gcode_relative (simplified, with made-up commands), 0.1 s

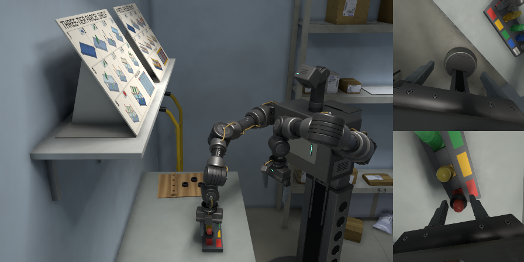R 599 -20 75, 0 0 -100, -78 63 0, 51. L 369 117 286, 0 0 -100, 0 -100 0, 110. Base. Camera 1267 1041 1060, -46 -80 -37, -87 50 -1

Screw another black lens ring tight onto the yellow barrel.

T1 G91 G1 X-0.3 Y-0.6 Z1.1 A0.0 B0.0 C9.7 S51.2
